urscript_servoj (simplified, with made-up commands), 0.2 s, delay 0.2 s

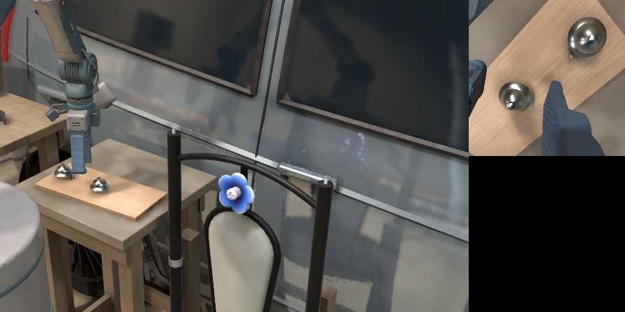R joints 1 57 92 0 32 79, 617 -10 825, -2 0 -100, 99 17 -2, 60. Torso joints 261. Base. Camera -802 -616 1623, 88 14 -46, 17 -99 3
servoj([0.0190, 0.9902, 1.6128, 0.0084, 0.5513, 1.3729])
rq_move(84)
set_torso([0.261])
set_base([0.000, 0.000, 0.0000])

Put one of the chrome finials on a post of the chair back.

servoj([0.0841, 1.0220, 1.5992, 0.0071, 0.5335, 1.3098])
set_base([0.000, 0.000, 0.0001])
